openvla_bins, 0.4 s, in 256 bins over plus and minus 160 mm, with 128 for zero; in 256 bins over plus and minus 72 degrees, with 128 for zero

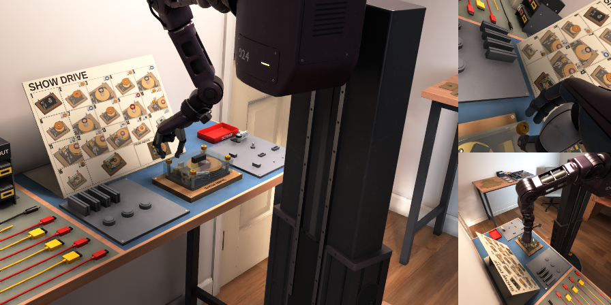R -153 3 1582, -6 91 42, -100 -5 -2, 22, tips 12 22 104, 20 57 105, 5 57 105, -8 33 55, -18 33 50. Base. Camera 754, 6 -91 -41

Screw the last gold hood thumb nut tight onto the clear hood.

132 125 136 132 56 96 70 128 128 128 128 128 128 128 128 128 128 128 128 128 128 128 128 128 128
